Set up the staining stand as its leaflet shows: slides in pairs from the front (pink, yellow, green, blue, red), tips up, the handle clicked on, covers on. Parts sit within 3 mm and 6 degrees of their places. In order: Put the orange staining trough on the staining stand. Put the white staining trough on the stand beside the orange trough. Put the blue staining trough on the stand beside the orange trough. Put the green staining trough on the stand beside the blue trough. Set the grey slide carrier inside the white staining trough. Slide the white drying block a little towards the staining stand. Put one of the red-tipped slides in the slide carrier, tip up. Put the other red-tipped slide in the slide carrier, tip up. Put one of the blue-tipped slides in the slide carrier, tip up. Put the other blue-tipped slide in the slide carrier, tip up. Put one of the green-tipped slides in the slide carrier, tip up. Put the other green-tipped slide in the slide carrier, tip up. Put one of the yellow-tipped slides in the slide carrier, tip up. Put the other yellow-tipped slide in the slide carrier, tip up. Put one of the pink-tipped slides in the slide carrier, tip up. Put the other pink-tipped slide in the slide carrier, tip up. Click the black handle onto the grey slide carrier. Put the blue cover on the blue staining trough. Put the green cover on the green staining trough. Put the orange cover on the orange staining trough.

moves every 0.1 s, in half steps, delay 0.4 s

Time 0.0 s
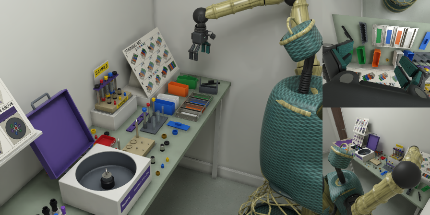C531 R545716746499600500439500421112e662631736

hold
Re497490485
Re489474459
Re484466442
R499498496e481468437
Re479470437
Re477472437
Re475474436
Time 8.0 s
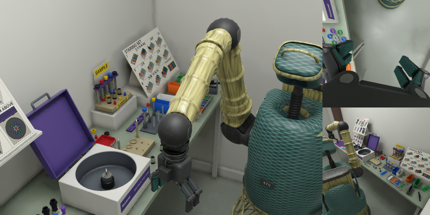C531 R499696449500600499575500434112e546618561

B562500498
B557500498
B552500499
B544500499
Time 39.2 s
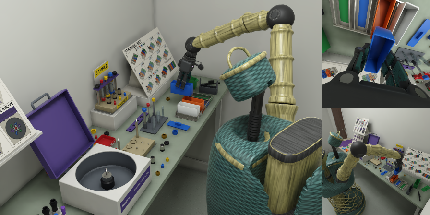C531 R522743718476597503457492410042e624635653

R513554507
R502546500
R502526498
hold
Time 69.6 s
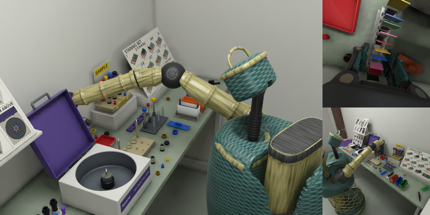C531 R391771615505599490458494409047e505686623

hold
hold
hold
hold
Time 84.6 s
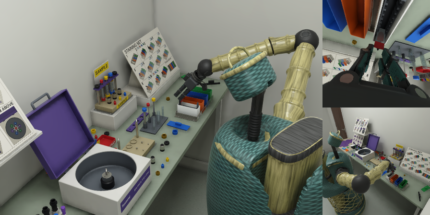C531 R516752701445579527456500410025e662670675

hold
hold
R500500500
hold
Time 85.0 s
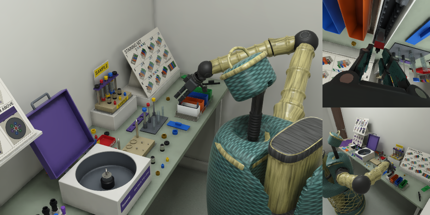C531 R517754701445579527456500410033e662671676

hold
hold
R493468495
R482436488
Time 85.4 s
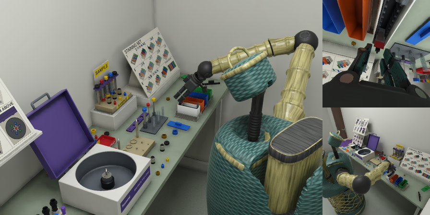C531 R516754701445579527456500410033e662672676

R457430471e466458487
R431440457500498500500
R419448452
R420448450502498500500e424446484
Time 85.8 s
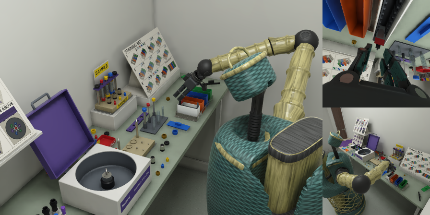C531 R515749701445579527456499410033e662671675

R418450448502498502500e424454484
R418458448500498502500e422456481
R415466445502496500500e416458480
R411472441e410460479
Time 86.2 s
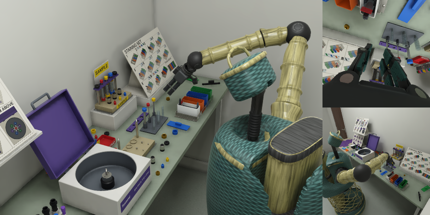C531 R501736691445579526456500410033e650659672

R412484439500498502500e409464477
R414498437500498502500e407470474
R414508437e405476474
R414516437500498502500e404480472
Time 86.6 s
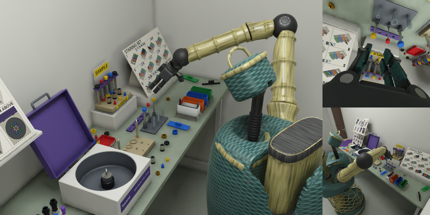C531 R482727679444579526458501409033e632649668

R416524439e402484471
R418528438501498504500e402488469
R419530442e404494468
R417528444500498502500e405500466
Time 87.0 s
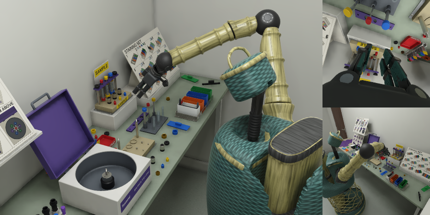C531 R462727666444579526459501409033e610642662

R413524445e405506466
R413524445e405510466
R410522447502498502500e407514466
R410518450502498502503e411520465
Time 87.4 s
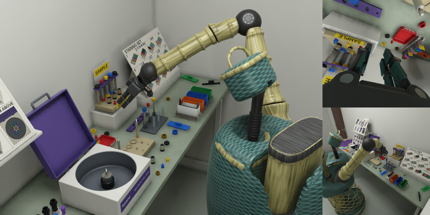C531 R446733654443578525460500408033e588639656

R409516452e413526465
R407514452500498502500e415530466
R405514454e417532466
R405514454502498502500e417538466
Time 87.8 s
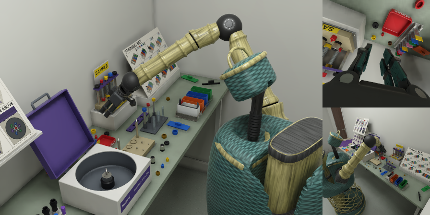C531 R424739641442578525461500408034e566641648

R410514457e423540467
R421520465502498502500e433538469
R448528476e451530477
R478534490
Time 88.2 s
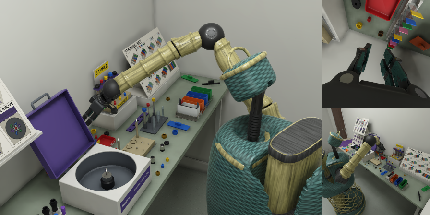C531 R403742630442578524462500408036e546648641

R494522499
R498506502
hold
R502500500
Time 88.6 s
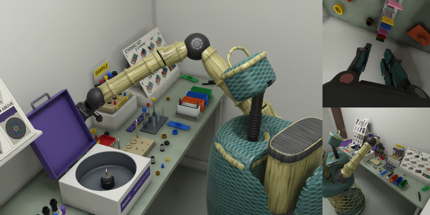C531 R388748623441577524463500407036e531657635

R502502500
R502512502
R504522503
R504528501
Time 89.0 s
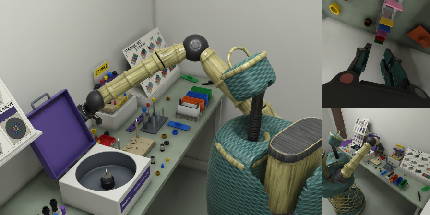C531 R387750623441577524463500407036e529658633

R502524500
R502516500
hold
hold
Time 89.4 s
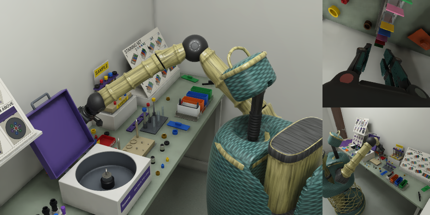C531 R388754623441577524463500407036e529658633

R500498498500500500486
hold
hold
hold
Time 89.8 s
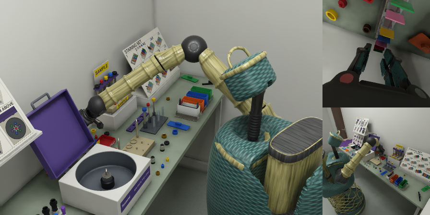C531 R388757623441577524463500407036e528659633

hold
R498500500500500500496
hold
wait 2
R500466500e514494511
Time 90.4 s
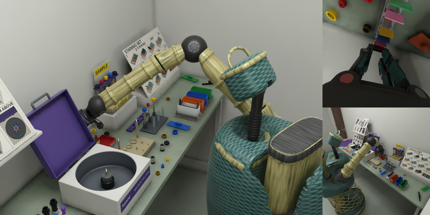C531 R388756623441577524463500407025e528659632

R500430500e526484515
R502404500e530478514
R507402503e535474511
R534422523e551466520
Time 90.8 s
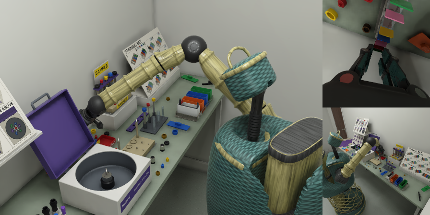C531 R388756623441577524463500407025e528659632

R566446541502500500500e570458529
R584464550502502500500e579460533
R588476553502502498500e581464534
R590482553503502496500e583468534
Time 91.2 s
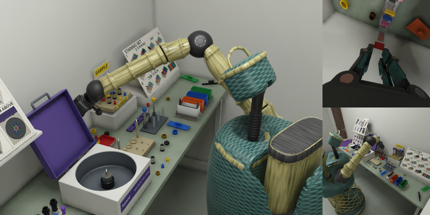C531 R390736624441577524463501407025e534655635

R592480554503502496500e584472532
R592480554503502496500e586474530
R592480554505502497500e587476526
R592480554505502497500e589478525
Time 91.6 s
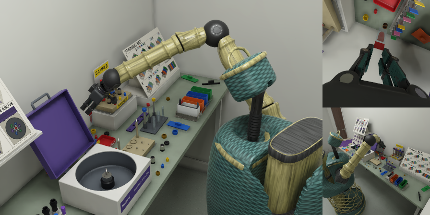C531 R408728635441576526462502407025e551645642

R590480551504502499500e589482523
R592480552504504499500e592486521
R592482550505504497500e592490519
R592484550505502497500e594494518
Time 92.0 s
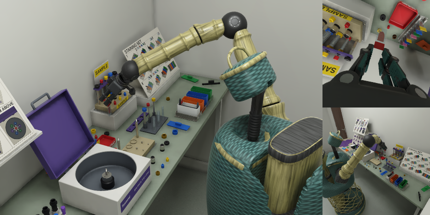C531 R429724647442576529461506408025e571639648

R594488552505502497500e594498518
R594494554505502497500e594504520
R594498554505502497500e594510518
R592504554504502499500e594516520
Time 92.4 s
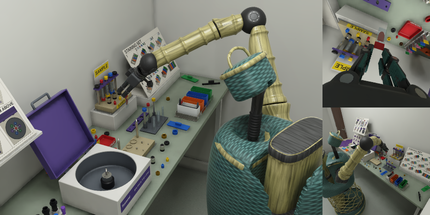C531 R449719658443575533459509409025e592636653

R592510554504502499500e592520519
R590516553502502498500e590524519
R590520553502502498500e590532519
R590522551502502498500e590536517
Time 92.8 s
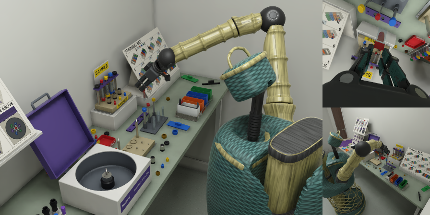C531 R470718669444575536459512410025e613637657

R590524551502502498500e590540517
R588524553502502498500e591544515
R586526551503502496500e588554517
R575528543e582576532
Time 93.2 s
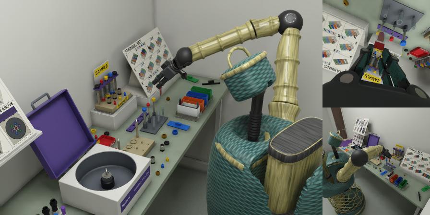C531 R491722681445574538458514410025e635643661

R562534536502502498500e575598547
R538546525e545586543
R514554511e515552529
R500552500e497524518
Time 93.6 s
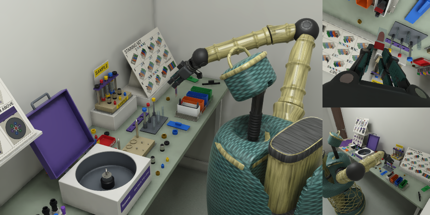C531 R510727692446574540457516411025e655653665

R499544496e493512513
R500526498
hold
hold
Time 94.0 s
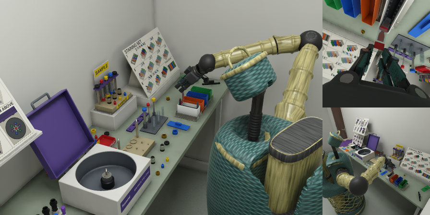C531 R517738697446574541457517411025e666671673

R498498498
hold
R496504499500500498500
R494508497501500496500
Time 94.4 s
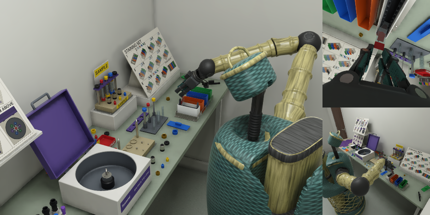C531 R517743697446574541457517412025e665672675

R494510497503500494500
R496510497503500494500
R500508500
R500506500
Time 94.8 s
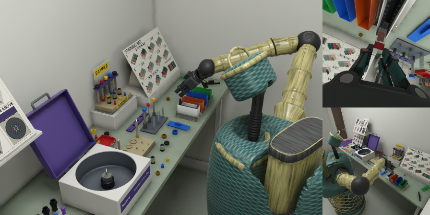C531 R517743697447574541457517412025e664672675

R500504498
R497504495
R497504495
R498506498498500500500
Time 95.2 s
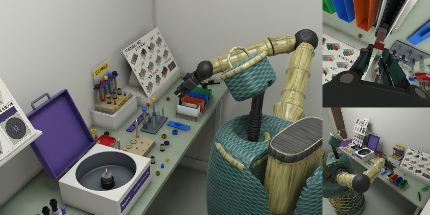C531 R516745696449575542457520412025e661670675

R504506503496500501500
R505506507491500504500
R504506509491500504500
R502506509491500504500
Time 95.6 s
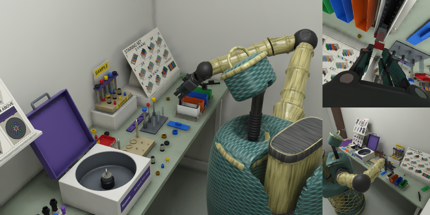C531 R516746696449575542457520412025e661670675

R501506506491500504500
R503506505493500503500
R505508505493500503500
R503508505493500503500
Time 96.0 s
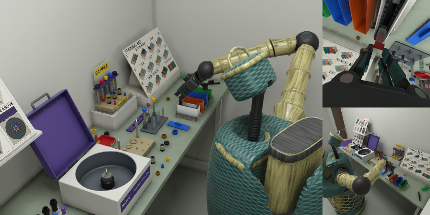C531 R517748697447576537457514411025e663673676

R501508504495500503500
R502508502495500503500
R502510502496500501500
R502510502496500501500
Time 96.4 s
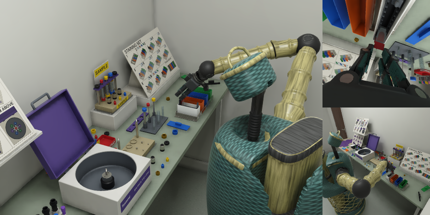C531 R518750699445577533457507410025e666676677

R500510502
R500510500
R498510498
R498508498500500500510
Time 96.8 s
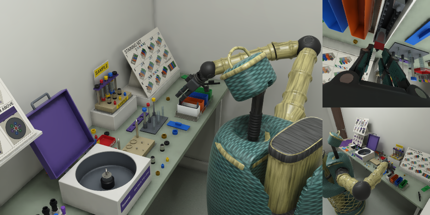C531 R518751699444577530456504410025e667679678

R500504500500500500508
hold
hold
hold
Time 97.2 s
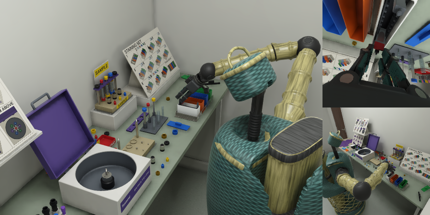C531 R518754700444577529456502410025e667680679

R498498498
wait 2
R500500500
R500482500e507500497
R498450498e506490491
R486426487e494472487
R465420471e472452485
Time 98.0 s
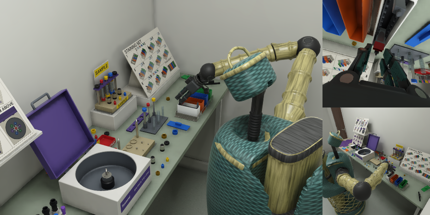C531 R518754700443577529456502410033e667680679

R443436455502500500500e450440486
R428464442502498502500e428440493
R420486436e415444496
R419496434500498502500e409448495
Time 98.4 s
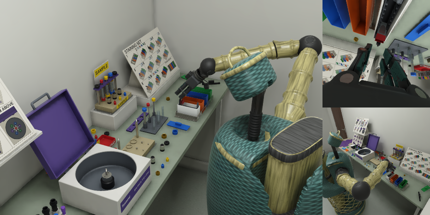C531 R517745699443577529456502410033e667677677

R417500432499498504500e406450493
R417500432e404456490
R417498432502498502500e401460487
R417500432502496502500
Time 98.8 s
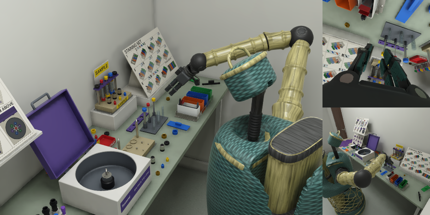C531 R505736689443576530457503410033e652664675

R417500432499496504500
R419500434499498504500e404474480
R419500434e406480478
R417500432499498504500e405482474
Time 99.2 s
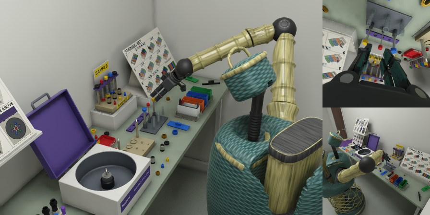C531 R484736672441576529458502409033e630654673

R417498432499498504500e407484472
R419498434501498504500e408486469
R420500436502498502503e411492467
R419498434502498502503e413496465
